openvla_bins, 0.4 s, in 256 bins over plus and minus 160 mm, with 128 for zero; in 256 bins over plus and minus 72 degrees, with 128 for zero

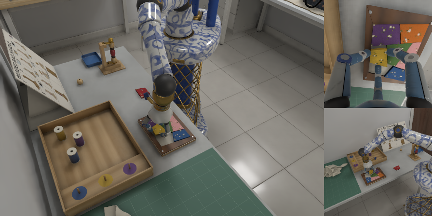R -16 83 1010, -10 62 78, 99 -5 16, 43, tips 0 -28 146, 27 15 147, -26 15 147. Base. Camera 808, 0 -71 -70

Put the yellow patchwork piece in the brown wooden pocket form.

128 132 132 128 128 129 50 128 128 128 128 128 128 128 128 128 128 128 128
